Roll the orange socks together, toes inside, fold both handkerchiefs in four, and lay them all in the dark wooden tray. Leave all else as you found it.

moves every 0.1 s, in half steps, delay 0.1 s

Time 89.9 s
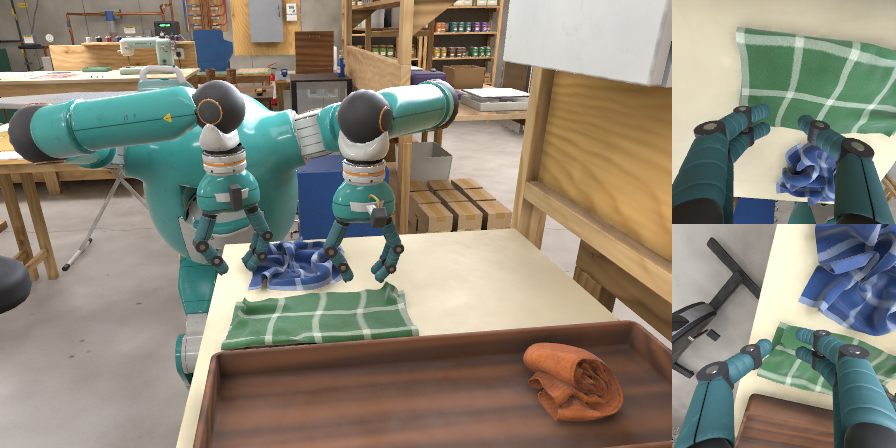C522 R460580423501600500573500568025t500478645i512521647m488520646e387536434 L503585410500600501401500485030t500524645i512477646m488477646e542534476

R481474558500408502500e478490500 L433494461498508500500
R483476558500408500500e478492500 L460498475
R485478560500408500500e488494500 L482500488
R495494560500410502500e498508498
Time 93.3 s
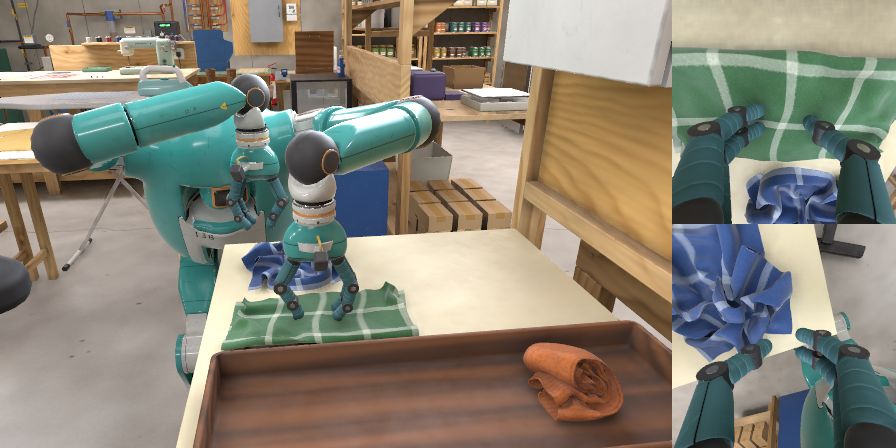C522 R463585466500600500402500521025t500478645i512521647m488520646e395540435 L492597407500600499400500491042t500530645i512471646m488471646e535540468

Lt500496500i500504500m500504500
hold
Lt500496500i500505500
Lt500496500i500504500m500504500
Lt500496500i500504500m500504500
Lt500496500i500504500m500504500
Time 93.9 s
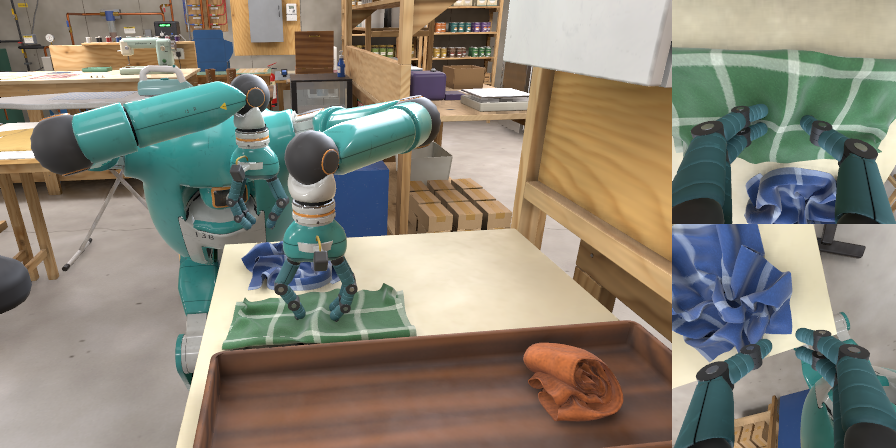C522 R463585466500600500402500521025t500478645i512521647m488520646e395540435 L492597407500600499400500491034t500526645i512475646m488475646e535540468

Lt500496500i500504500m500504500
L500508500502500500500t500496500i500504500m500504500
Lt500496500i500504500
Lt500496501i500504501m500504501
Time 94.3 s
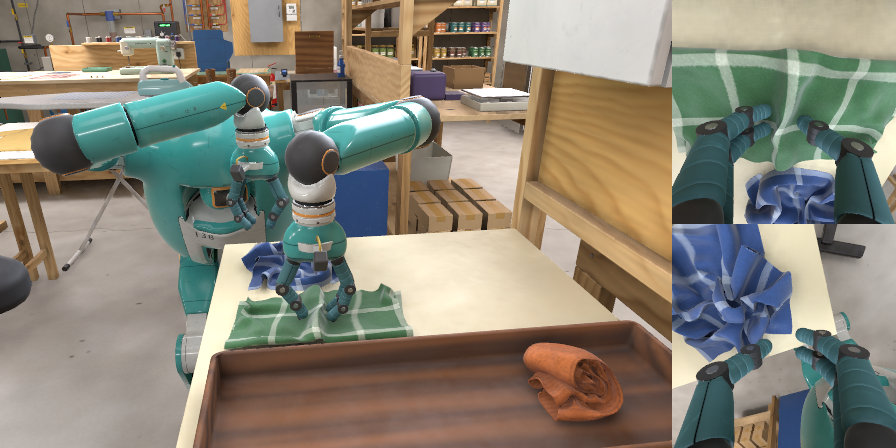C522 R463585466500600500402500521025t500478645i512521647m488520646e395540435 L492597407500600500400500491026t500522645i512479646m488479646e535540468

Lt500496501i500504501
Lt500496500i500504500m500504500
Lt500495500i500505500m500505500
Lt500495500i500505500m500505500
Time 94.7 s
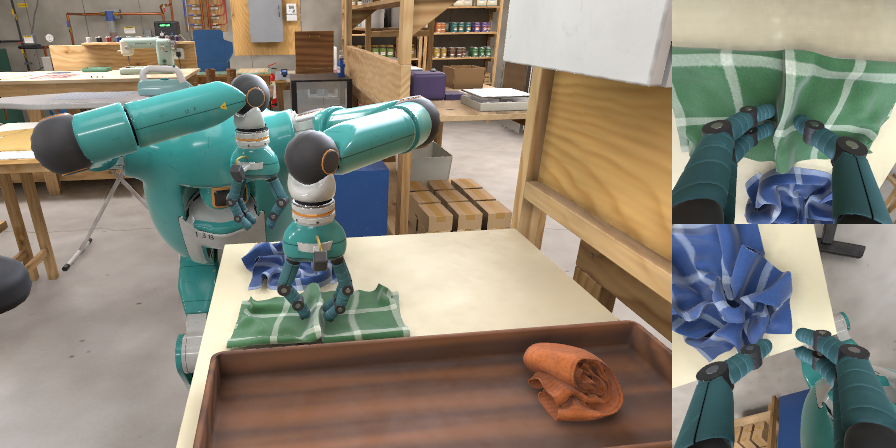C522 R463585466500600500402500521025t500478645i512521647m488520646e395540435 L492597407500600500400500491018t500518645i512483647m488483646e535540468

Li500505500m500505500
Lt500495500i500505500m500505500
Lt500495500i500505500m500505500
Li500505500m500505500
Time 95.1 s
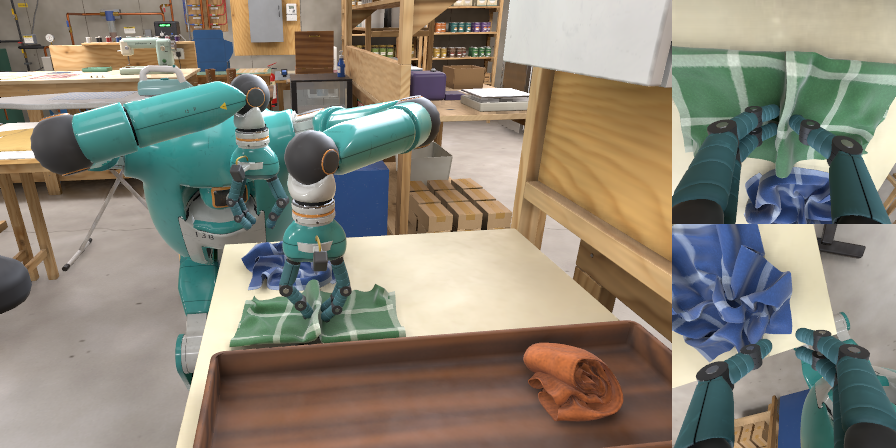C522 R463585466500600500402500521025t500478645i512521647m488520646e395540435 L492597407500600500400500491008t500513645i512488647m488488647e535540468

Lt500495500i500505500m500505500
Lt500496500i500505500m500505500
Lt500496500i500505500m500505500
Lt500501500i500505500m500505500
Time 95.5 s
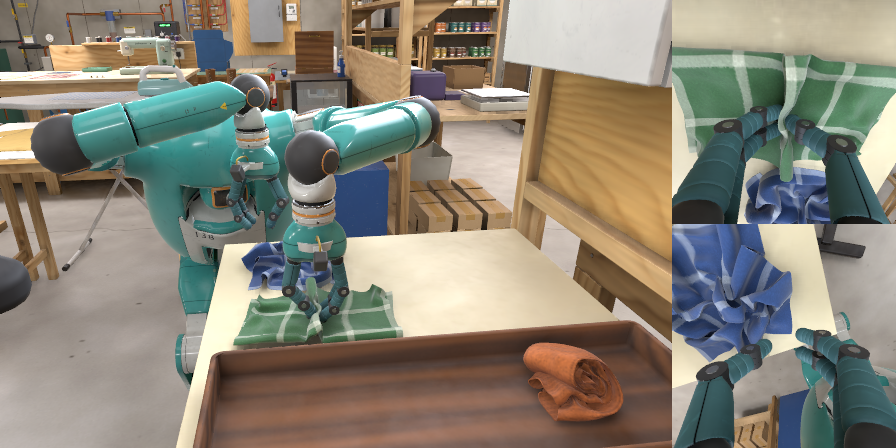C522 R463585466500600500402500521025t500478645i512521647m488520646e395540435 L492597407500600500400500491000t500509646i512493647m488492647e535540468

Li500506500m500506500
Lt500500499i500501499m500507499
Lt500498499i500502499m500502499
Lt500492497i500505497m500504497
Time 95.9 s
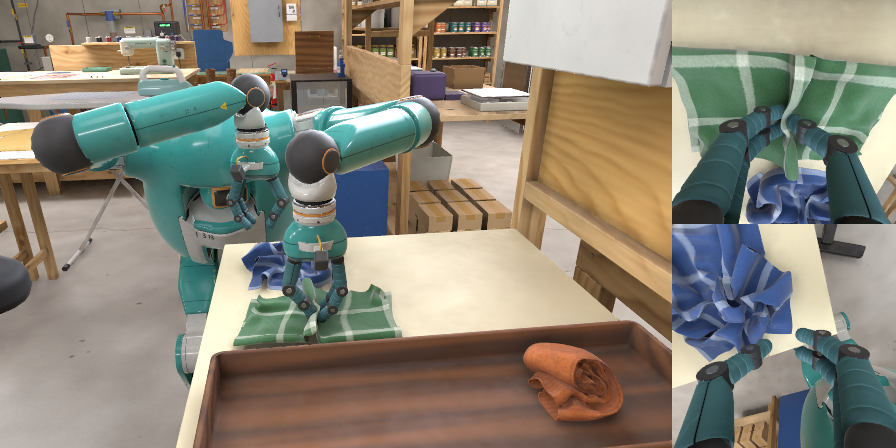C522 R463585466500600500402500521025t500478645i512521647m488520646e395540435 L492597407500600500400500491000t500511646i512494647m488495647e535539468

Lt500488495i500509496m500507496
Lt500486494i500511495m500510495
L502504502500500506500m500510496
L506492502500498514500e518494516
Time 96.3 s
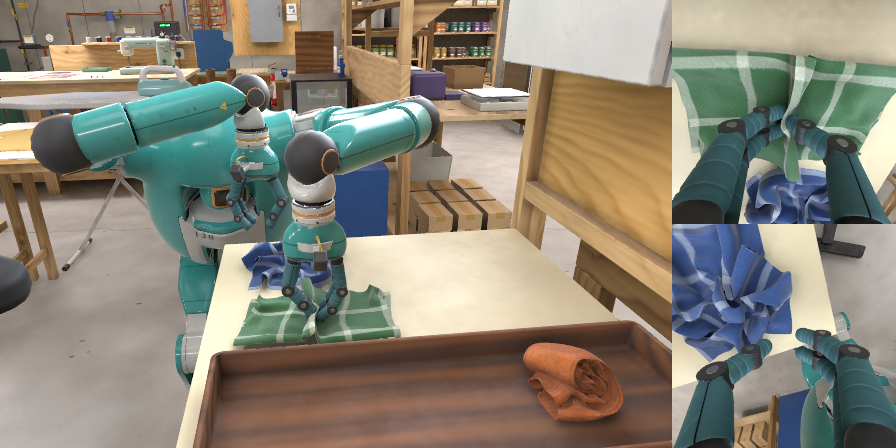C522 R463585466500600500402500521025t500478645i512521647m488520646e395540435 L492597407498600500400498491000t500510645i512495647m488495647e536540469

L508470500497494528500
L510446500493492544500i500510496
L512436500489486554500
L512438498487478554500
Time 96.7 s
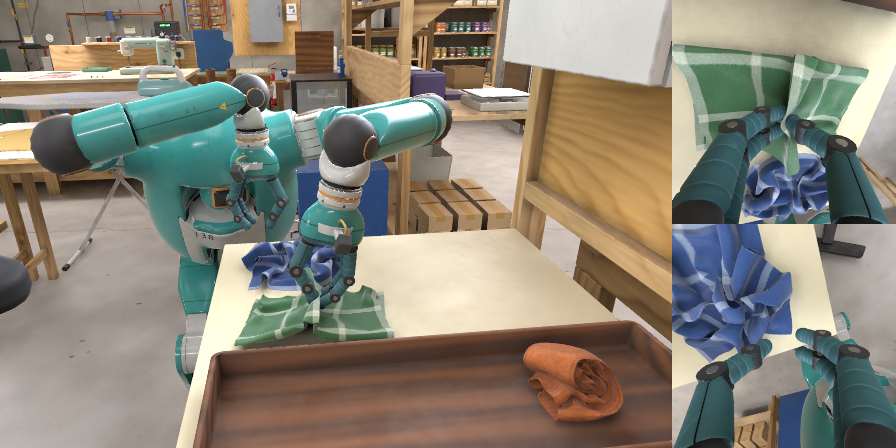C522 R463585466500600500402500521025t500478645i512521647m488520646e395540435 L494587407470595494406469485000t500509645i512496647m488495647e545540477

L510440494485470552500
L508442492485464550500
L504446490483460546500
L500452488481454540500
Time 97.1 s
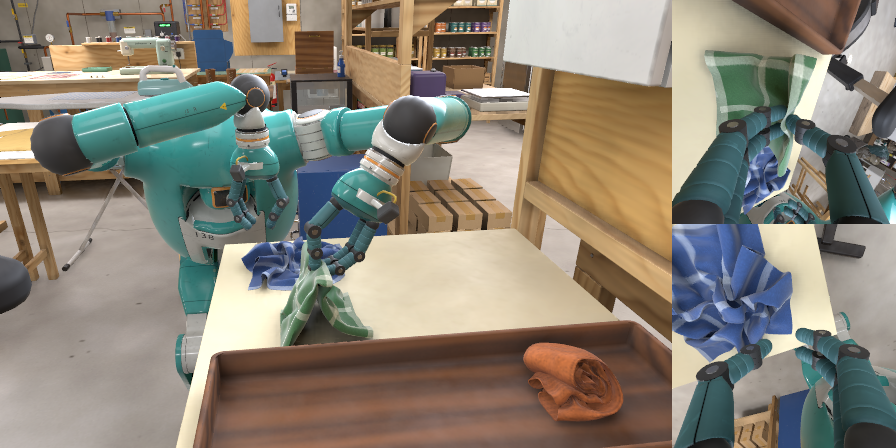C522 R463585466500600500402500521025t500478645i512521647m488520646e395540435 L495573404441574468433433467000t500509645i512496647m488495647e556542490

L498458486481450532500
L494460484481448528500
L492468486484454522500
L494476490488466516500
